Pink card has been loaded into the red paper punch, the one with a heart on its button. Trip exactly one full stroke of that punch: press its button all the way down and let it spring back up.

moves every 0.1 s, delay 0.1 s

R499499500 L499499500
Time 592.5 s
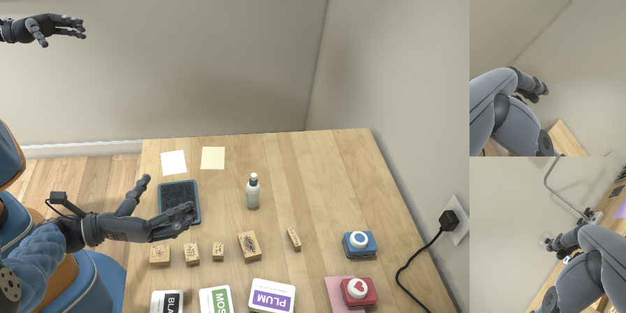C546 R472653369561497579579506439096t517487622i529606624m506607625r482607621e434606294 L390633489584510447447499416096t517513622i529394624m506393625r482393621e263633473

Rt507504501i500503499m500501500
Rt537526501i501512494m500509498r500504499 L499499499
Rt558556488i503527483m500525493r499513495
Rt551581468i504532476m500533487r497527485
Rt512588454i503524481m500530484r497530480
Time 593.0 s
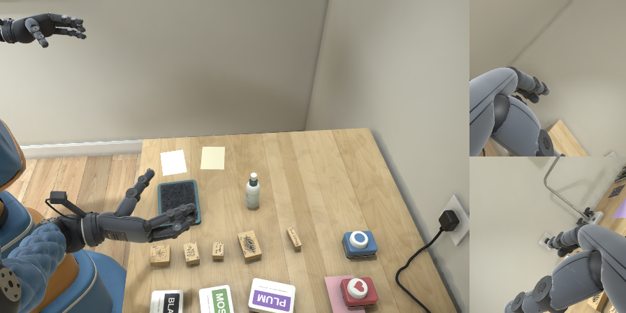C546 R472653369561497579579506439084t566523619i531622615m506624621r481615618e434606294 L390633489584510447447499416096t517513622i529394624m506393625r482393621e263633473

Rt483565462i501512489m500521484
Rt481532482i501505494m500509491
Rt489509496i500501499m500501498r500503497
Rt496492507i497478516m500473517r501491508
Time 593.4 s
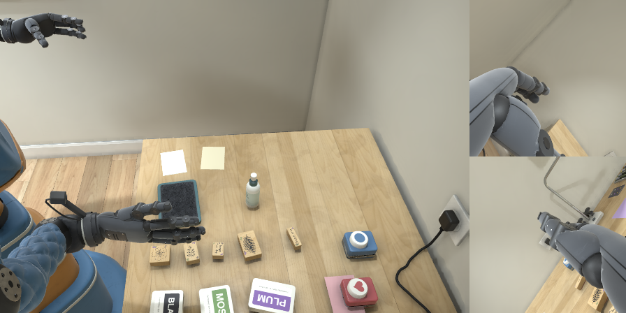C546 R472653369561497579579506439028t564599576i533638602m506650604r478641600e434606294 L390633489584510447447499416096t517513622i529394624m506393625r482393621e263633473

Rt491479513i494444526m500428517r505452521
Rt480465511i492422520m500403482r508411501
Rt469457501i494435504m500425455r507414462
Rt470463494m500466456r504449448
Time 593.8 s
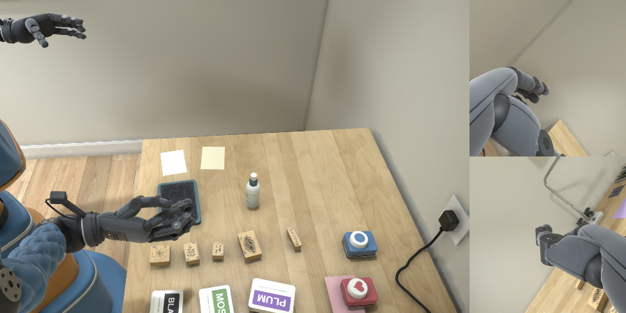C546 R472653369561497579579506439000t549575588i526571629m506560609r485570615e434606294 L390633489584510447447499416096t517513622i529394624m506393625r482393621e263633473

Rt481477493
Rt490490496i500501500m500499494
Rt490494497i501506502m500500498r500500496
R505498497498501501500t491497495i501508503r500500498
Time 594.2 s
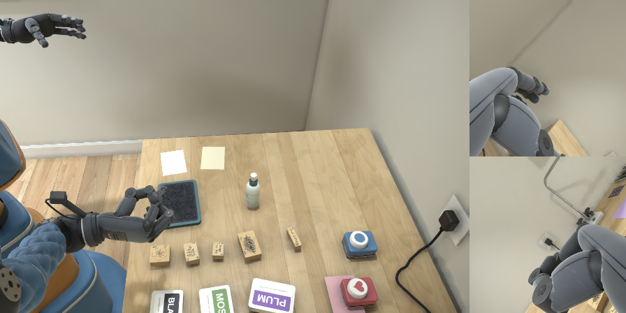C546 R472653369561497579579506439000t535547586i523537619m506544576r487540568e434606294 L390633489584510447447499416096t517513622i529394624m506393625r482393621e263633473

R515497494495504502500t492496496i501510504
R526497492492506504500t492496495i501512505
R535496489490508506500t492495496
R540496488488510507500t493495495
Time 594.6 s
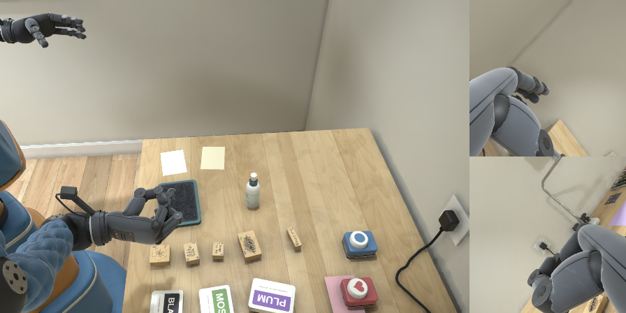C546 R481653366566507575575503433000t535546585i522535618m506544575r487540567e441599295 L390633489584510447447499416096t517513622i529394624m506393625r482393621e263633473

R541496489487510507500t493494495i501513506
R540496489487510506500t494494496i501514506
R540495489487510506500t494493496i501514506e526474515
R541495488487510507500t495493495
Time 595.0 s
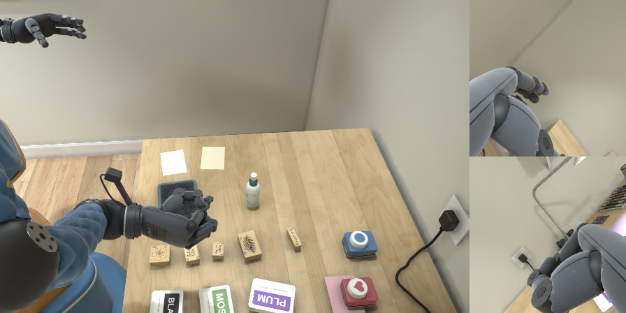C546 R500652361575527561564496423000t535545585i522534618m506544575r487540567e453587301 L390633489584510447447499416096t517513622i529394624m506393625r482393621e263634473

R541496488487510507500t495493496i501515506
R537496490489509506500
R531496492491508505500t495494495e495507496
R528496492491508505500e474533480
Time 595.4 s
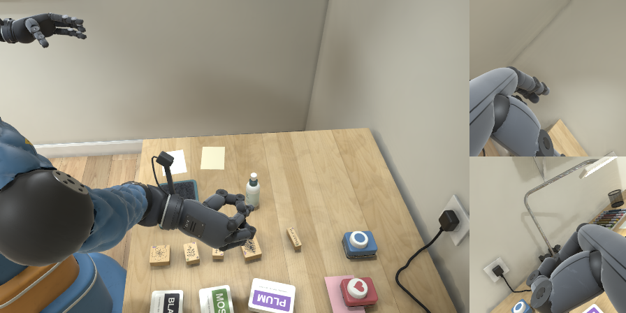C546 R518652356578544544554488417000t535544585i522535618m506544575r487540567e457583305 L390633489584510447447499416096t517513622i529394624m506393625r482393621e263633473

R530496489490508505500e462555480
R535495489489508505500t496495496e462567494
R539496489488509506500e475565514
R540497490487509506500t494495495e493551528
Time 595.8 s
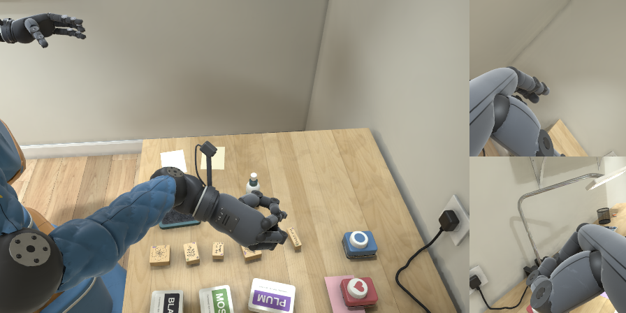C546 R533651351578556526544478413000t536544584i522535618m506544575r487540567e443608302 L390633489584510447447499416096t517513622i529394624m506393625r482393621e263633473

R541497491487509506500t495495496e509533535
R541497490488509506500e517523539
R536496490489509505500t496495496e516518539
R527498493491507504500t494496496e513514535
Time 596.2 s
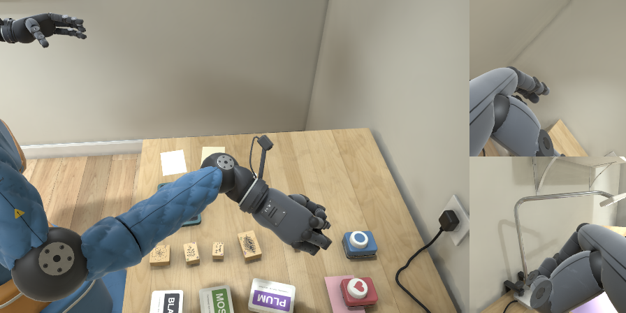C546 R552651345574567503535466413000t536544584i522535618m506544575r487540567e449620318 L390633489584510447447499416096t517513622i529394624m506393625r482393621e263634473

R516498497494504503500t494495495e509508524
R505498499t494496496e503504511
Rt495495496
Rt496495496
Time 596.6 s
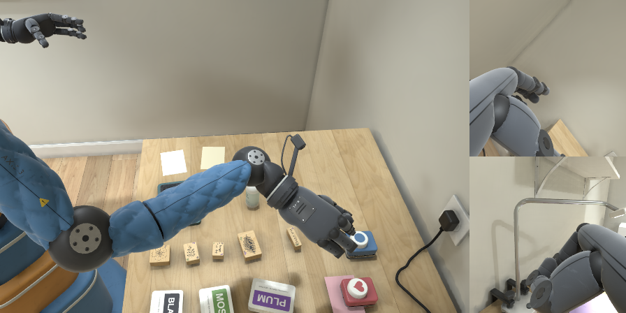C546 R559651344571570495532461413000t536544584i522535618m506544575r487540567e451622325 L390633489584510447447499416096t517513622i529394624m506393625r482393621e263633473

Rt494495495
hold
Rt495495495
R498497500t496495496
hold
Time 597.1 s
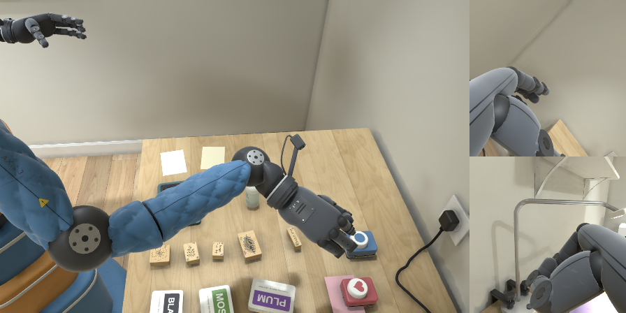C546 R558651344572570495531461413000t536543584i522535618m506544575r487540567e451622325 L390633489584510447447499416096t517513622i529394624m506393625r482393621e263633473

R498497500t494495495
Rt494496496
Rt494495495
hold
R499501500e498508504 L498502500e500502502
R499507500t494496496e495519508 L498508500e500508502
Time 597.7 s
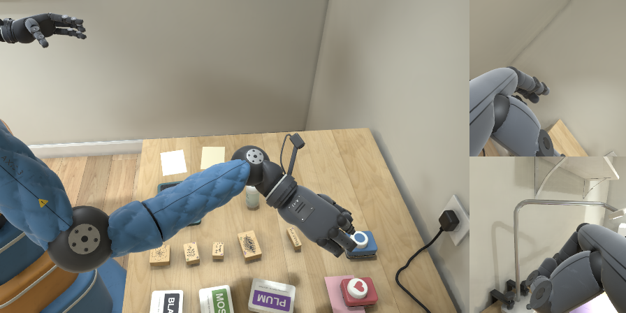C546 R558650344572570495531461413000t536543584i522535618m506544575r487540567e451623325 L390633489584510447447499416096t517513622i529394624m506393625r482393621e262634473

R498515500t494496495e493528510 L499515500e501515502
R499519500e493532510 L499520500e500518503
R499523500e494534511 L499524500e499518505
R499524499t494496496e494532511 L499525500e500518505
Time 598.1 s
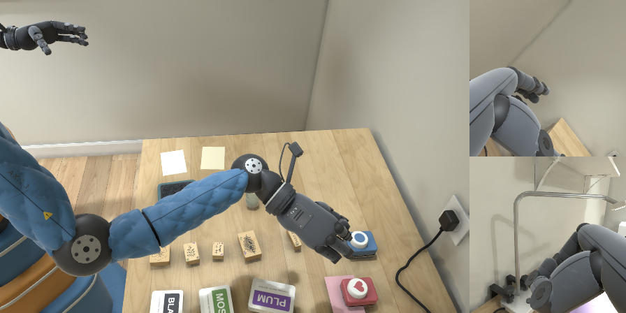C546 R558658344571570495532461413000t536543584i522535618m506544575r487540567e448637329 L390641489584510447446499416096t517513622i529394624m506393625r482393621e262641475

R499521499t494496495e496528509 L499521500e500518503
R499518500e497526507 L498519500e500518502
R498518500e497526506 L498519500e500519501
R498517500t494496496e498525505 L499517499e501521500
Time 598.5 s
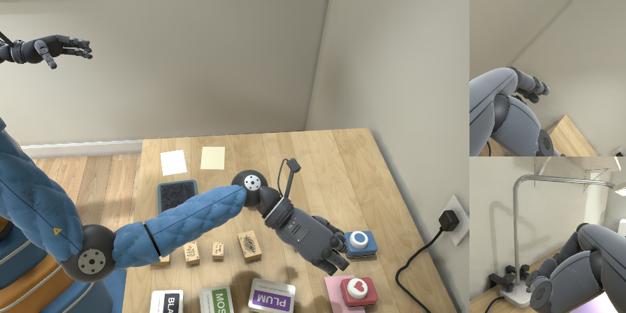C546 R558669344571570495532461413000t536543584i522535618m506544575r487540567e446649333 L390651489584510447447499416096t517513622i529394624m506393625r482393621e262649476

R499518500t494496495i501515506e498525506 L499518499e501520501
R499519499e498525507 L499519500e500520501
R499517500e498525506 L499518500e501520501
R499517500t494496496e498526507 L499518499e500520501
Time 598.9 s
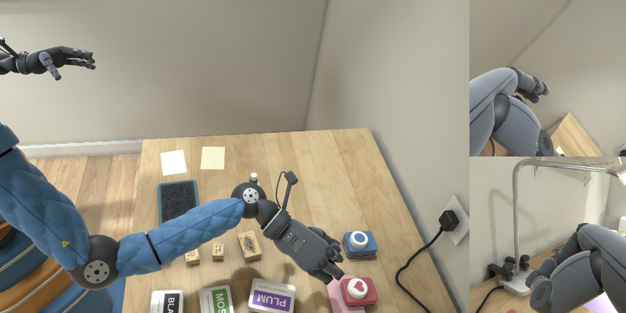C546 R558678344571570494531461413000t536543584i522535618m506544575r487540567e445660335 L390660489584510447447499416096t517513622i529394624m506393625r482393621e262658476

R499518500t494496495e498526508 L499519500e500520501
R499517499e497526508 L499518500e500520501
R499514499t495497496e498526508 L499514499e501521499
R499509500t498497498i501507502e498522508 L498508499e501519497
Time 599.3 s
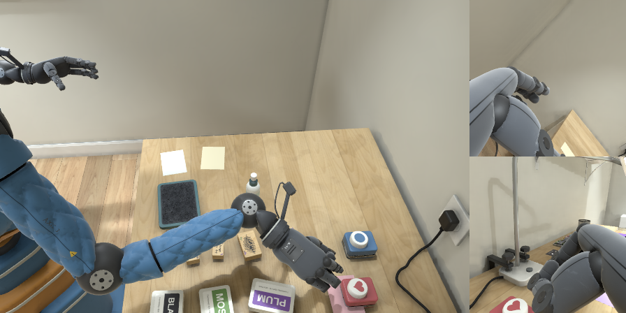C546 R558686344571570495532461413000t531541581i523545623m506544575r487540567e443672338 L390669489584510447447499416096t517513622i529394624m506393625r482393621e262667476

Ri501507502e498513508
hold
Rt498498498
Rt498500498i500502501
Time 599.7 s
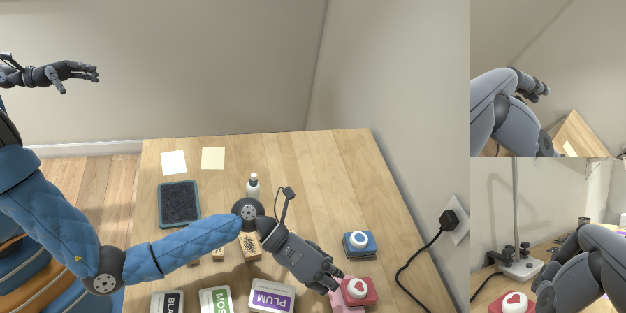C546 R558687344572570495531461413000t530541581i524548624m506544575r487540567e443675340 L390670489584510447447499416096t517513622i529394624m506393625r482393621e262670475

R499499500t497501498
R500499500i500501500
R509501500t497502498
R519505500i500499500
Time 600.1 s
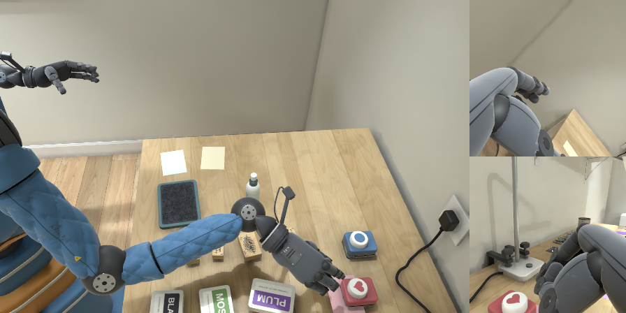C546 R559688344572570495531461413000t527541581i524549624m506544575r487540567e444674341 L390670489584510447447499416096t517513622i529394624m506393625r482393621e262670475

R525510501t498502499i500498500
R525514501
R518518501t499501499i500499500
R510519500
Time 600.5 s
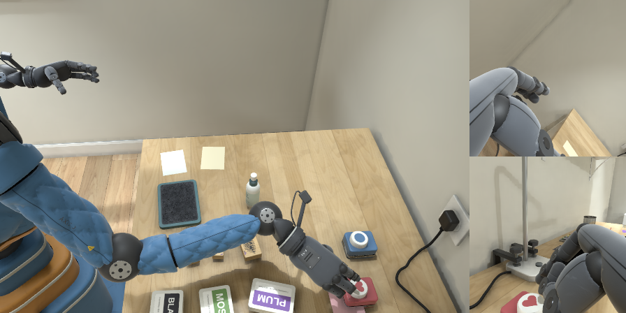C546 R570694344572570494531461413000t525543581i523547624m506544575r487540567e453670347 L390670489584510447447499416096t517513622i529394623m506393625r482393621e262670475

R503517500
R499514500
R497513501t499501500i500499500
R496514502
